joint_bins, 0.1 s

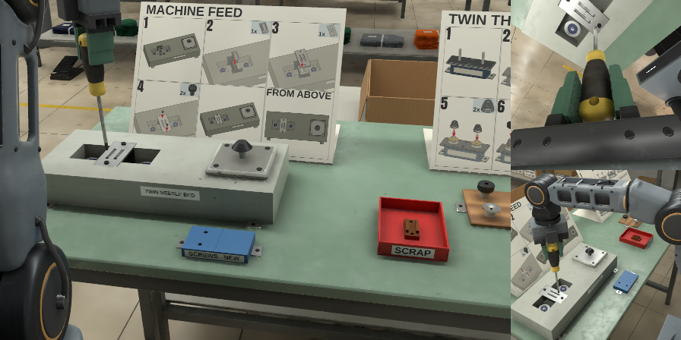R joints -8 17 77 3 88 50, 514 70 251, -5 5 -100, -68 -73 0, 31. Torso joints 458. Base. Camera -324 -314 516, 87 13 -48, 15 -99 -1

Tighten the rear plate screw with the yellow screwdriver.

128 132 122 127 131 98 0 128 128 128 128
